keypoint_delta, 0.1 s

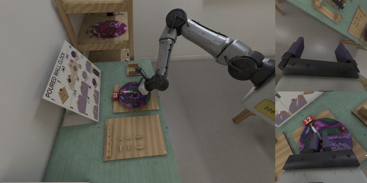R -17 580 485, -74 59 31, 39 0 92, 11. L 404 385 -181, -59 81 2, -31 -25 92, 94. Base. Camera 659, 0 79 62, 100 -1 0

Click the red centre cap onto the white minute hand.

R500507501505500510497500489 L501500500 B500500500
